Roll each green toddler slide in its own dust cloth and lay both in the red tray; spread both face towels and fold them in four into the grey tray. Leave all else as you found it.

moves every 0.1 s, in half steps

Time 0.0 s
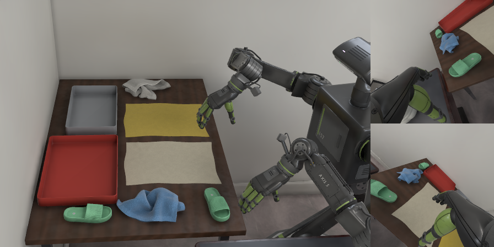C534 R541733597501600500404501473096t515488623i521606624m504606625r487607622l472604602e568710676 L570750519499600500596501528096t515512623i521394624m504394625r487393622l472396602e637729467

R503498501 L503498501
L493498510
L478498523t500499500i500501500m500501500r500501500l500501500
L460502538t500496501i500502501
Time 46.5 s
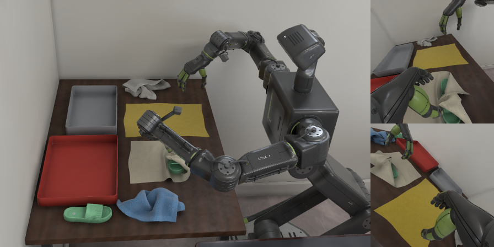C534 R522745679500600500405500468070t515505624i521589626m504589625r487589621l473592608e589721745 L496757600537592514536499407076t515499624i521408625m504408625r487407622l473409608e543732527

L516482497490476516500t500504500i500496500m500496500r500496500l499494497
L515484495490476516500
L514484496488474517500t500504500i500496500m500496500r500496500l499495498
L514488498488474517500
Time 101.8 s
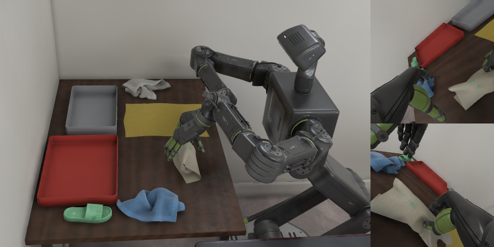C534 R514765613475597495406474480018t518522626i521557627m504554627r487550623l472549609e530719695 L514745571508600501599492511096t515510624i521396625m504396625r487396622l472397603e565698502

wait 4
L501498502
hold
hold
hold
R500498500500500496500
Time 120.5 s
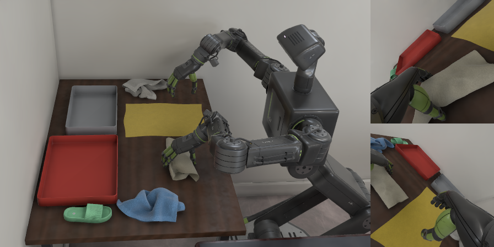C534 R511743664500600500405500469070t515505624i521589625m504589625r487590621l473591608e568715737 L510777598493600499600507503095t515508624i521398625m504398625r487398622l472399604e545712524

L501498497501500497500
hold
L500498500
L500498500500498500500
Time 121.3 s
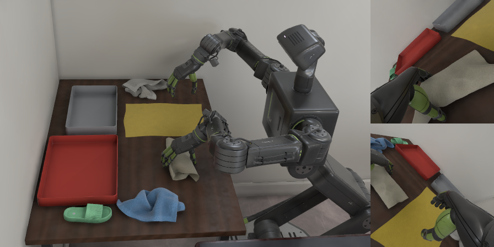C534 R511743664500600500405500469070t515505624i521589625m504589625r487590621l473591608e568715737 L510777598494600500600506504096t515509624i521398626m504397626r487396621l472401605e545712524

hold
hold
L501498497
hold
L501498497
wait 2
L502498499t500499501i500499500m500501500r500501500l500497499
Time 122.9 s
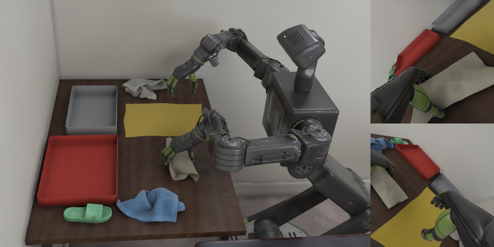C534 R511743664500600500405500469070t515505624i521589625m504589625r487590621l473591608e568715737 L509777600494600500600506504088t515503625i521401626m504400625r487404621l472403606e544712526

Lt500492501i500505501m500503500
Lt500504499i500498499m500499500l500501500
Lt500502499i500499499m501500500r500501500
Lt500506499i500496499m500501500l500501500
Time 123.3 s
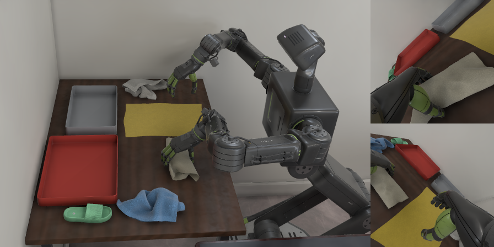C534 R511743664500600500405500469070t515505624i521589625m504589625r487590621l473591608e568715737 L509777600494600500600506504085t515502625i521402626m504402625r487405621l472405607e544712526

Lt500498500i500501500m500503500r500501500
Lt500499499i500503500m500505500r500506500l500513503
Lt500499499m500505500
Lt500499499i500503499m500505500r500506500
Lt500497500i500503500m500505500r500506500l500505500
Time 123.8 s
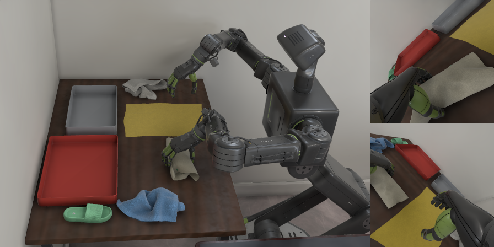C534 R511743664500600500405500469070t515505624i521589625m504589625r487590621l473591608e568715737 L509777600494600500600506504079t515501624i521406626m504408625r487411621l472417609e544712526

Lt500495500i500504500m500505500r500505500l500504500
Lt500495500i500505500m500505500r500505500l500504500
Lt500496500m500505500r500505500l500504500
Lt500496500i500504500m500505500r500505500l500504500
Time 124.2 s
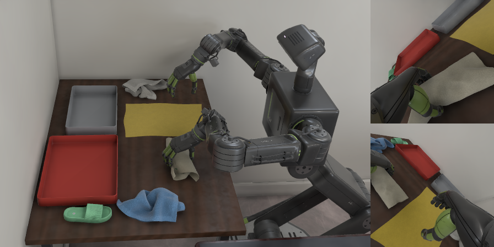C534 R511743664500600500405500469070t515505624i521589625m504589625r487590621l473591608e568715737 L509777600494600500600506504068t515495625i521411625m504414625r487418621l472423609e544712526

Lt500496500i500505500m500505500r500505500l500504500
Lt500496500m500505500r500505500l500505500
Lt500495500i500504500m500505500r500505500l500505500
Li500505500m500505500r500505500l500505500
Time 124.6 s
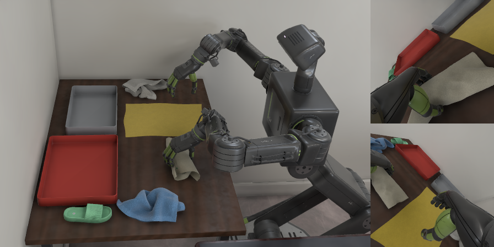C534 R511743664500600500405500469070t515505624i521589625m504589625r487590621l473591608e568715737 L509777600494600500600506504063t515494624i521415625m504417626r487423621l472428609e544712526

Lt500499500m500506500r500505500l500505500
Li500505500r500505500l501505500
Lt499498500i500505500m500506499r500505500l501506500
Lt499498500i500505500m500506499r500505500l500506500
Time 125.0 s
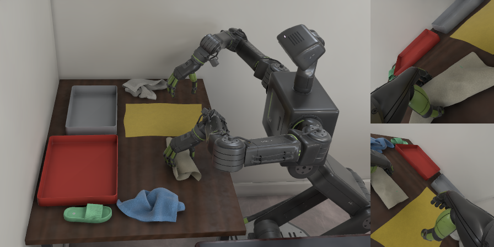C534 R511743664500600500405500469070t515505624i521589625m504589625r487590621l473591608e568715737 L509777600494600500600506504063t516498624i521419626m504421626r487426622l472434609e544712526

Lm500506499r500506500l500506500
Li500505500m500506500r500506500l500506500
Lt499497501i500505500r501506499l500506500
Lt499497500i500506499m500506499r501507499l500506500
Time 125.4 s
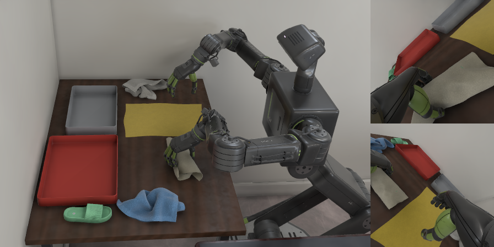C534 R511743664500600500405500469070t515505624i521589625m504589625r487590621l473591608e568715737 L509777600494600500600506504062t516501624i521423626m504425626r487431622l472443610e544712526

Lt499497500i500506499m500507499r501507499l500506500
Lt499497500i500506499m500507499l500506500
Li500505500m500503499r500507499
Lt498497500i500505500m500501499r500507499
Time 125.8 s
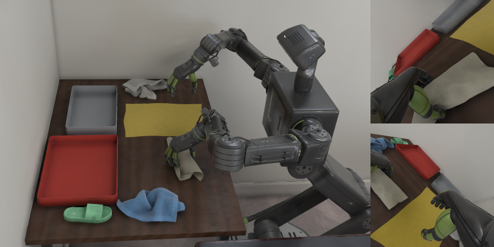C534 R511743664500600500405500469070t515505624i521589625m504589625r487590621l473591608e568715737 L509777600495600500600505504062t517504624i521426625m504428626r487434622l472450610e544712526

Li500505500r500504499
Li500506500r501502499
Lt498495501i500503499r501499499l500496500
Lt498489502i500506499m500502500l501481500
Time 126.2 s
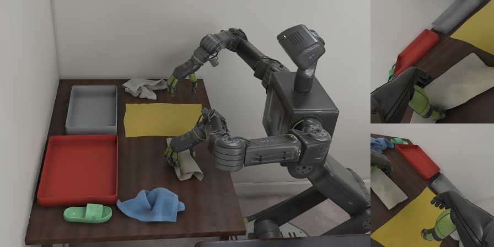C534 R511743664500600500405500469070t515505624i521589625m504589625r487590621l473591608e568715737 L509777600495600500600505504062t517504624i521426626m504428625r487434622l472450610e544712526

Lt499483501i500509498m500504499r500501499
Lt500480501i500510498r500502499
hold
hold
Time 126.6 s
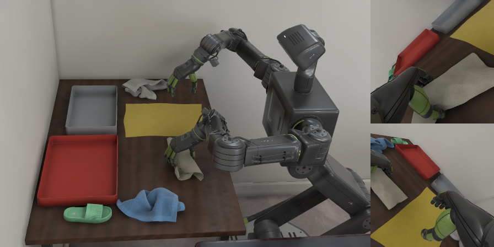C534 R511743664500600500405500469070t515505624i521589625m504589625r487590621l473591608e567715737 L509777600495600500600505504061t516504624i521426626m504428625r487434621l473432610e544712526

L501490497
L501482497
L498470496500498500500
L497462497
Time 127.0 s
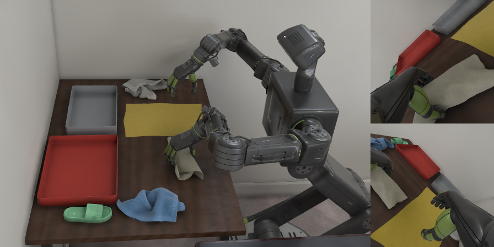C534 R511743664500600500405500469070t515505624i521589625m504589625r487590621l473591608e567715737 L509774600495600499600505504061t516503624i521426626m504428625r487433621l473432610e544710526

L494460496501498502500e506472499
L491462495501496502500
L489464494
L487464495501496502500
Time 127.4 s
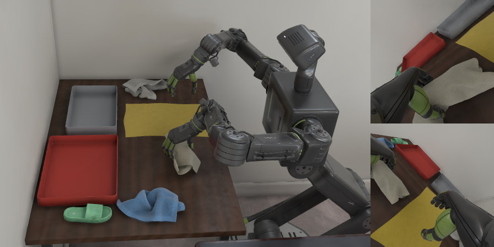C534 R511743664500600500405500469070t515505624i521589625m504589625r487590621l473591608e568715737 L507767599494600499600506507061t516503624i521426626m504428625r487433621l473432610e545705525

L484464494
L481464493500496500500
L478466490
L476468491501498502500
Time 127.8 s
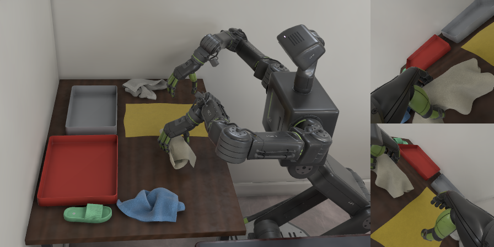C534 R511743664500600500405500469070t515505624i521589625m504589625r487590621l473591608e568715737 L503760598494600499599506509061t516503624i521426626m504428625r487433621l473432610e546702525

L479476492
L486482493501498502500
L494490496
L499494498
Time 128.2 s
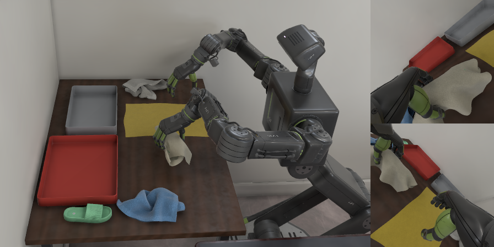C534 R511743664500600500405500469070t515505624i521589625m504589625r487590621l473591608e568715737 L498755597493600500599507511061t516503624i521426626m504428625r487434621l473432610e547701525

hold
hold
hold
hold
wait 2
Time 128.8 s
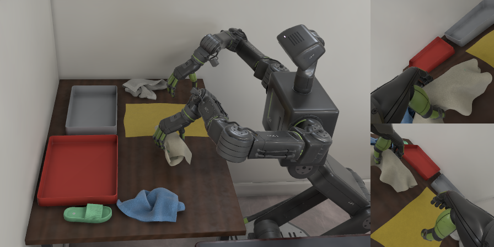C534 R511743664500600500405500469070t515505624i521589625m504589625r487590621l473591608e568715737 L498755597493600500599507510061t516503624i521426626m504428625r487434621l473432610e547701525

B503500500
B513500500
B527500500
B540500501
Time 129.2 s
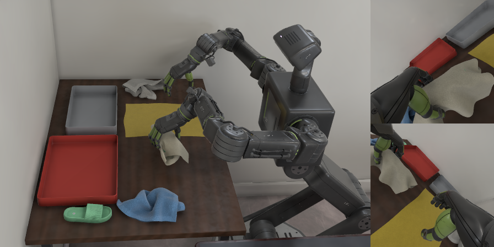C534 R505742663500600500405500469070t515505624i521589625m504589625r487590621l473591608e562715737 L492754596492600500599508510061t516503624i521426626m504428625r487434621l473432610e541701524

L489506496499500498500 B548500501
B551500501
B549500501
L506494499 B541500501
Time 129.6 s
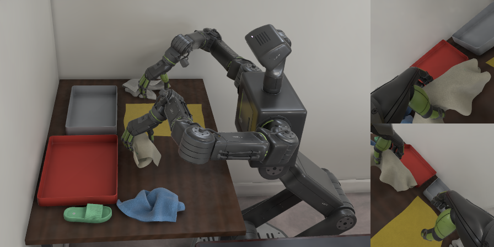C534 R481743660501600500405501468070t515505624i521589625m504589625r487590621l473591608e540715734 L468756593493600499599507511061t516503624i521426626m504428625r487434621l473432610e520701522

B530500500
B515500500
hold
hold
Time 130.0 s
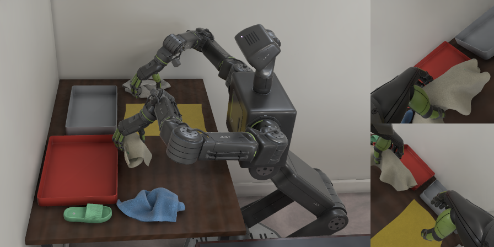C534 R476743659500600500405500468070t515505624i521589625m504589625r487590621l473591608e532715733 L464755593493600499599507511061t516503624i521426626m504428625r487433621l473432610e512701521

hold
hold
hold
hold
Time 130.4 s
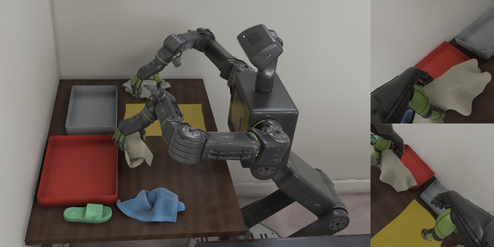C534 R476743659501600500405501468070t515505624i521589625m504589625r487590621l473591608e532715733 L463755592493600499599507511061t516503624i521426626m504428625r487433621l473432610e512701521

hold
hold
hold
hold
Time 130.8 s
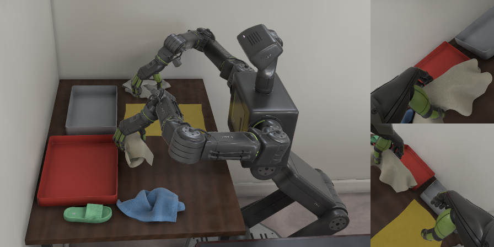C534 R476743659500600500405500468070t515505624i521589625m504589625r487590621l473591608e532715733 L464755593493600499599507511061t516503624i521426626m504428625r487433621l473432610e512701521

L486496493499500503500
L469496490500500504500
L449496486500500509500
L436494481499500512500
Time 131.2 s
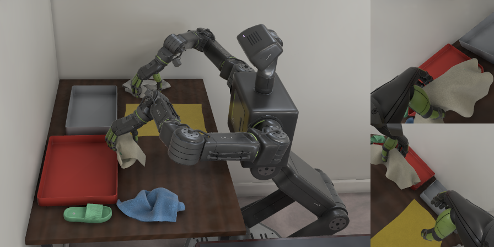C534 R476743659500600500405500468070t515505624i521589625m504589625r487590621l473591608e532715733 L455755590488599498599512511061t516503624i521426626m504428625r487433621l473432610e512702521

L432494481499500512500
L431496479500500513500e497504503
L431498479500500513500
L432496481500500513500
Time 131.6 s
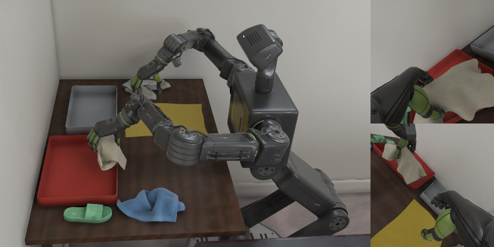C534 R476743659500600500405500468070t515505624i521589625m504589625r487590621l473591608e532715733 L439754586480598497597520511061t516503624i521426626m504428625r487434621l473432610e511704522

L432498481500500513500
L432500481500500513500
L432506481499500512500
L434510480499500512500e488518521
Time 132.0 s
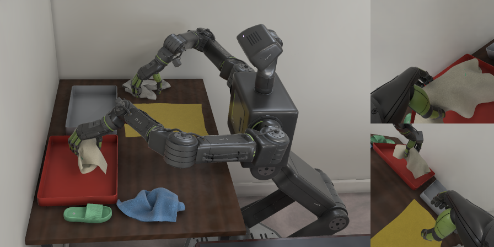C534 R476743659500600500405500468070t515505624i521589625m504589625r487590621l473591608e532715733 L423755582472596496595529510061t516503624i521426626m504428625r487434621l473432610e508709525

L434512480500500513500e487518524
L434514482500500513500e486524526
L447514485501500511500e488524523
L465510490500500509500
